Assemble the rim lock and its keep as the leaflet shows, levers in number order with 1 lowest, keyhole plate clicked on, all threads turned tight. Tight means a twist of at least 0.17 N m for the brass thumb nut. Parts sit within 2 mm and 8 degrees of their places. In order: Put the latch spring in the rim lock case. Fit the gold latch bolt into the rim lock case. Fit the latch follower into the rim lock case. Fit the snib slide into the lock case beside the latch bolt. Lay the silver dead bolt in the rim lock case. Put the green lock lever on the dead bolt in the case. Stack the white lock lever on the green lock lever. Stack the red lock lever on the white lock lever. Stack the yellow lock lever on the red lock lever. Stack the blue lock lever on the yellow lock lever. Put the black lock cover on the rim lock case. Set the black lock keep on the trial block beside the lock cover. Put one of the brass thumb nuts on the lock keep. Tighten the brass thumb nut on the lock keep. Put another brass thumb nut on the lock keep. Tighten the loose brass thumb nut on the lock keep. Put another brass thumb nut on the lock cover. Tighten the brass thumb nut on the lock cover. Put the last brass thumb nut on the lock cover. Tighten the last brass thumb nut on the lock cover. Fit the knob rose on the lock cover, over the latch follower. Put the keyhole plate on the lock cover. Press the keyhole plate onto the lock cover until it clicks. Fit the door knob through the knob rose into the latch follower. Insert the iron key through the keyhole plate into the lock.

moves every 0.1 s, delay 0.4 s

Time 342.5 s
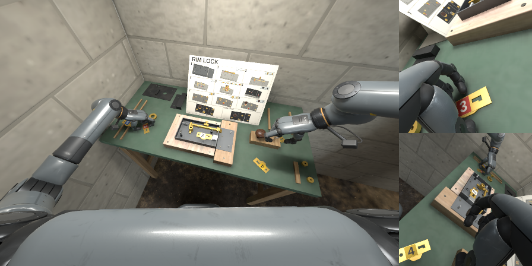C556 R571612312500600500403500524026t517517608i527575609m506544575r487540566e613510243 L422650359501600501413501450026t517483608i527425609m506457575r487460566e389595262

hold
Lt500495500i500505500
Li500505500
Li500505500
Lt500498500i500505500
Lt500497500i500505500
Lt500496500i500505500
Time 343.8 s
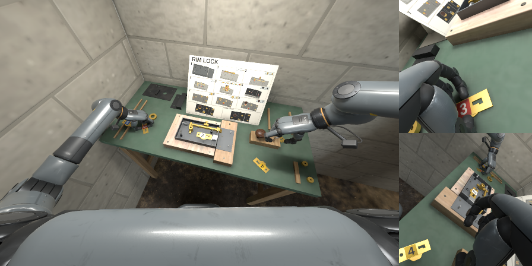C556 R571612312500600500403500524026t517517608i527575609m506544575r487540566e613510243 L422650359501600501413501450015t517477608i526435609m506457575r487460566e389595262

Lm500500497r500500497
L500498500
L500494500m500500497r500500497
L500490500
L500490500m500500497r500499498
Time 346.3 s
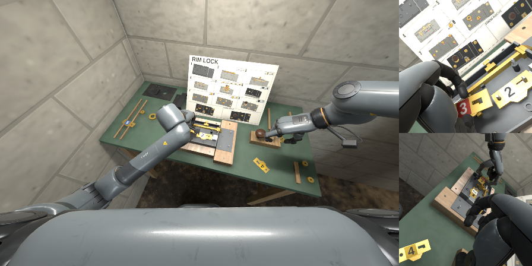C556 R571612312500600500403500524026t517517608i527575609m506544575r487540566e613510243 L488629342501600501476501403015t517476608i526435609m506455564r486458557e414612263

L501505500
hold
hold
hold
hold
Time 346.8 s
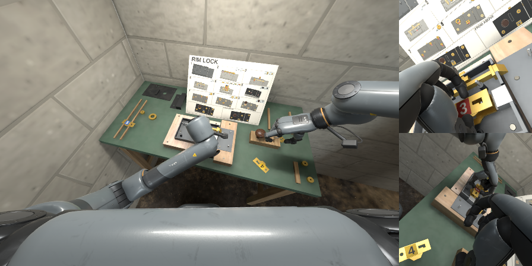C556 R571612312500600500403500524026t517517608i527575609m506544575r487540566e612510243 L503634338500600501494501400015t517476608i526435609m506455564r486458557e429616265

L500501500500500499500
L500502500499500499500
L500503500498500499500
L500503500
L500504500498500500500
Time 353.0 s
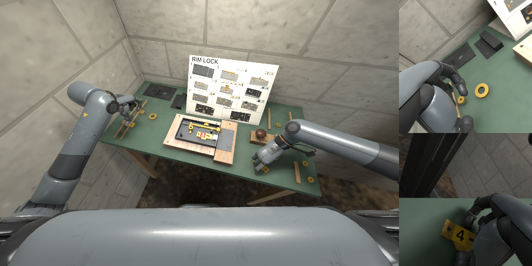C556 R568651304499600500412499453022t517520607i526573608m506544575r487540566e623561250 L421618355500600500475500403018t517477607i526430609m506456575r487460566e393602252

Rt500500499i500499500
Rt500503499i500498499m500500498r500500498
Rm500500497r500500497
Ri500496500m500500497r500500497
Rt501504499i500495499m500500497r500500497
hold
Rm500500497r500500497
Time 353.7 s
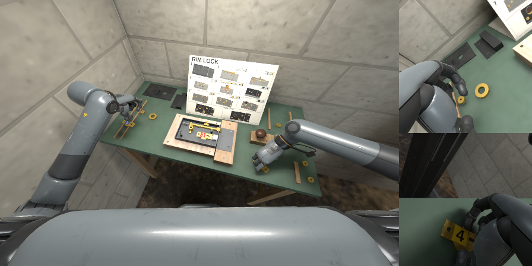C556 R568651304499600500412499453019t517521607i526569608m506544574r487540566e623560250 L421617355500600500475500403018t517477607i526430609m506456575r487460566e393602252

hold
R500501499m500500497r500500497
R500497500
R500492500m500500497r500501498
R500489500
R499489500501501499500t500503499m500500497r500501499
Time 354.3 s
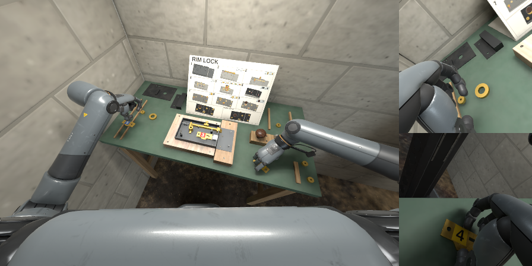C556 R568651304499600500412499453018t517522607i526569609m506544569r487540560e623560250 L421617355500600500475500403018t517477607i526430609m506456575r487460566e393602252

R497483502500510500500
R493478504500520501500m500501499r500501499
R487478506500524500500
R482482508500525500500
R479487511500525501500
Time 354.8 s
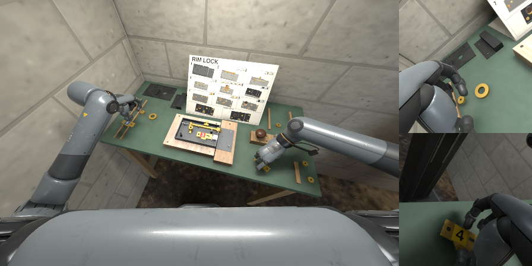C556 R568647304500600500412500453018t518522608i526569609m506544565r487541558e624557250 L421617355500600500475500403018t517477607i526430609m506456575r487460566e393602251

R477491511500525501500
R476494511500525501500
R476496511500525501500
R475496511501525501500
R474496511501524501500
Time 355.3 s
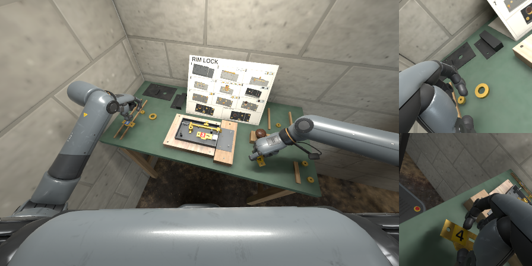C556 R561637307500600500400500494018t517522608i526569609m506545564r486542557e624545247 L421617355500600500475500403018t517477607i526430609m506456575r487460566e393602252

R473497511500524501500
R473498511500525501500
R475498511500525500500
R475498512501525500500
R475498512501525500500
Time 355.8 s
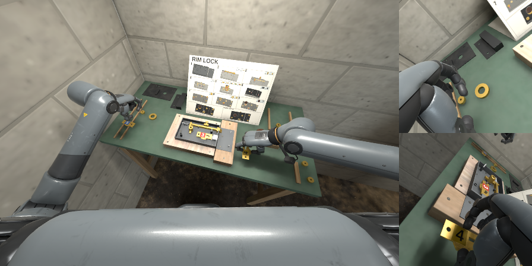C556 R547635314500600500409500541018t517522608i526569609m506545564r486542557e624548247 L421617355500600500475500403018t517477607i526430609m506456575r487460566e393602252

R475498512500526500500
R475497512500526500500
R475497512500525499500
R475498512500525499500
R474498512500525500500
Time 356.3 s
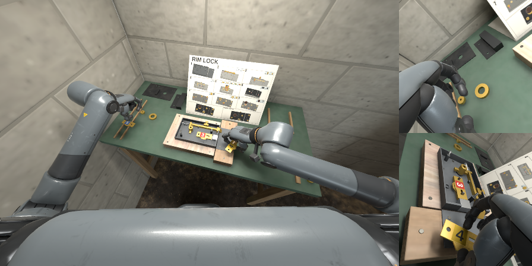C556 R533633320499600500437499578018t517522608i526569609m506545564r486542557e619577246 L421617355500600500475500403018t517477607i526430609m506456575r487460566e392602252

R474498512500524500500
R475498512500524500500
R475499512500525500500
R475501511500525500500e454515524
R477506510500525499500
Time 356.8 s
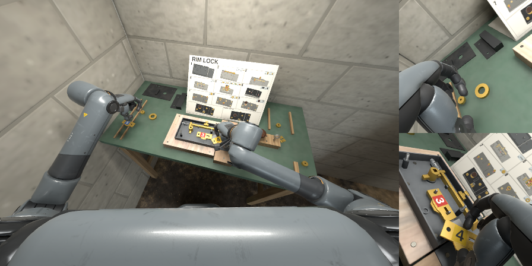C556 R520632327500600500481500598018t517522608i526569609m506545564r486542557e600602255 L421617355500600500475500403018t517477607i526430609m506456575r487460566e393602251

R481510509500523499500
R488509505501514500500
R496506502
hold
R502501499
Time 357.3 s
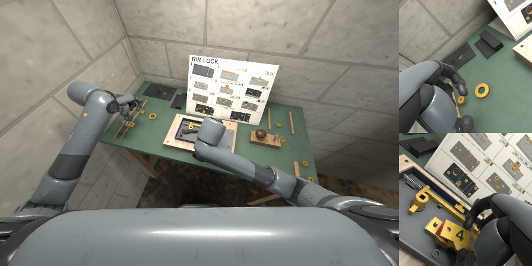C556 R507632334500600500529500596018t517522608i526569609m506545564r486542557e575613267 L421617355500600500475500403018t517477607i526430609m506456575r487460566e393602251

hold
hold
hold
R500501500500501501500
R500502500
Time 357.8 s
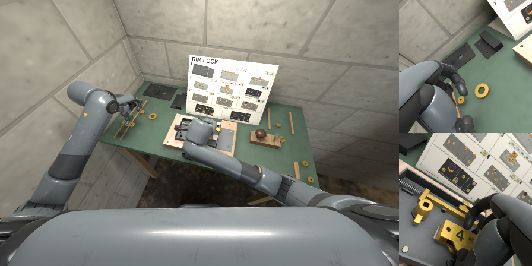C556 R504635335500600501540499591018t517522608i526569609m506545564r486542557e568614269 L421617355500600500475500403018t517477607i526430609m506456575r487460566e392602252

R499504500500501501500
R499505500499501501500
R500505501494500502500
R501504501490500502500
R500502501493500502500
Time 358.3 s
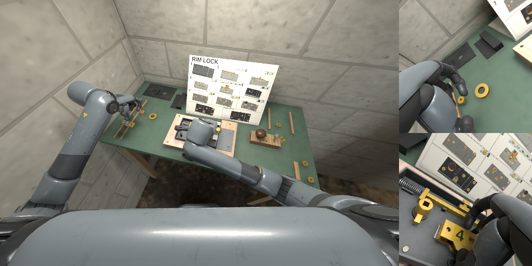C556 R504635335499600501541499591018t517522608i526569609m506545564r486542557e569614268 L421617355500600500475500403018t517477607i526430609m506456575r487460566e393602251

hold
hold
Rt501503499i500496499 L490506504t500503500i500497500
Rt500501500i500499500 L479513508t501506500i501494500
R500501500t500499500i500501500 L471518510501501500500
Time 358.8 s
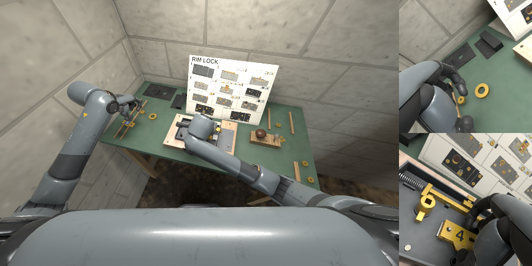C556 R503637335496600491542509590019t517522608i526569609m506545564r486542557e567615268 L421617355500600500475500403018t517477607i526430609m506456575r487460566e393602251

Rt500498500 L467520511t500503500
Rt500497500i500503500 L467520511
Rt500497500i500504500 L469519511
Rm500500502r500499502 L474516510501501501500
Rm500499505r500499505 L479512507
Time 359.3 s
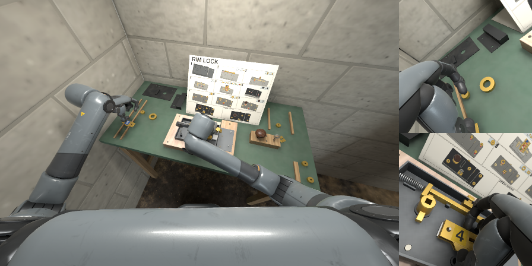C556 R503638335496600491541510591019t517522608i526569609m506545564r486542557e567615268 L414622358501600500475500403025t517482607i527425609m506456575r487460566e392602251

Rm500498507r500498506 L488507504
R500498500t500501500m500499507r500499506
R500493500m500499504
R502486501500499500500m500500504
R511480499500495500500m500501503r500500501
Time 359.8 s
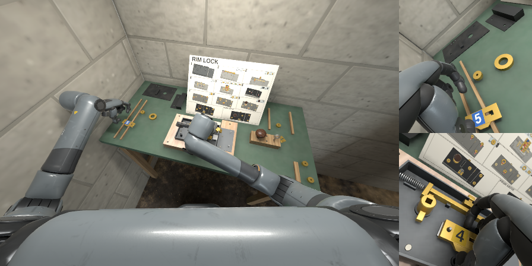C556 R503638335496600491541510591024t517518608i526573608m506545566r487541559e567615268 L398632363500600501473501404027t517483607i527424609m506456575r487460566e391600252

R524478497501491500500m500501502r500500501
R537479496501488500500r500500502e538492490
R546481495501486500500
R551485495501485499500
R552486495502485499500
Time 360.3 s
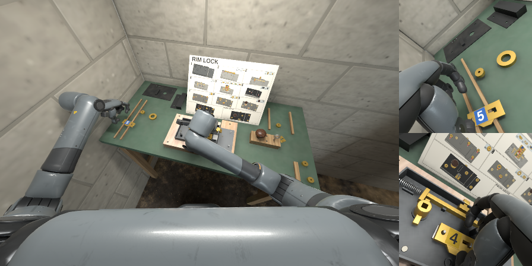C556 R504634335496600491540510591023t517519608i526573608m506543574r487540565e568614269 L397633364500600501474501404027t517483607i527424609m506456575r487460566e391600253

R550486494502485500500
R550486494501485500500
R551486494501485500500
R550486495502485500500e512494459
R551486495502485500500e485515461
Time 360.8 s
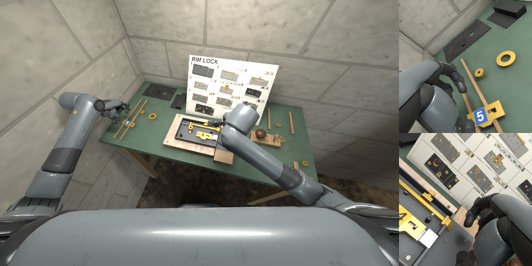C556 R530623333499600493513507599023t517519608i526573608m506544575r487540567e591608257 L397633364500600501474501404027t517483607i527424609m506456575r487460566e390600253

R552486494502485499500e485513469
R552487494502485499500e499498477 L499500500
R552486495502485500500e508491484
R552486495502486500500e509490490
R550487495501486500500e509491496
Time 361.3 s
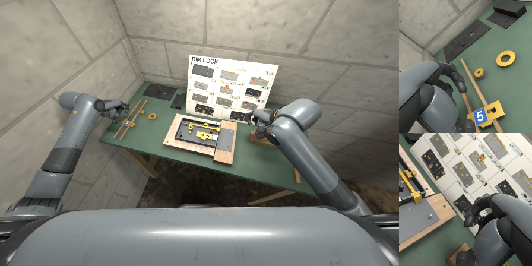C556 R557615330499600496484504599023t517519608i526573608m506544575r487540567e600604236 L397633364500600501474501404027t517483607i527424609m506456575r487460566e390600253

R542488496501488500500e508492501
R532490497501491500500
R517495498500495500500
R505499499500498500500
R500500500
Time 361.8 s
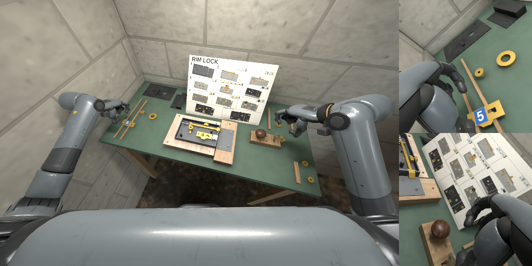C556 R585608326500600499457501590023t517519608i526573608m506544575r487540567e602601228 L397633364500600501474501404027t517483607i527424609m506456575r487460566e390600253

hold
L500502500
L500514500500500499500
L499528500
R500500500 L499531500
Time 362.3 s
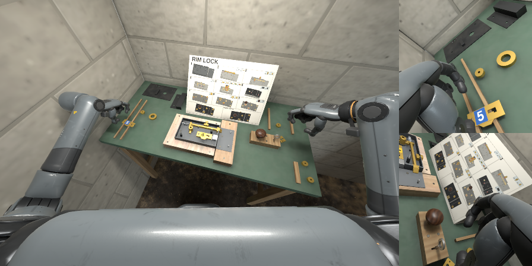C556 R593606325499600500449500586023t517519608i526573608m506544575r487540567e604599228 L397633364500600501474501404027t517483607i527424609m506456575r487460566e390600253

L500527500
L500519500
L500513500
L501507500
hold
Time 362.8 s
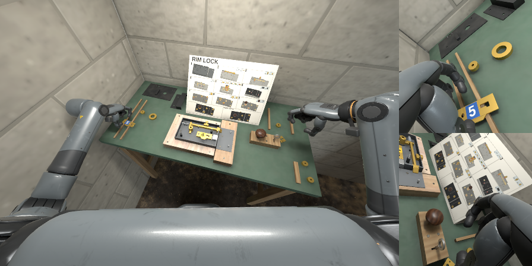C556 R593606326500600500449500586023t517519608i526573608m506544575r487540567e604599228 L397642364501600501474501404027t517483607i527424609m506456575r487460566e392602252

L500502499i500500501
hold
Lt500497500i500502501
Lt500495500i499504500
L500502499499500500500i499505500
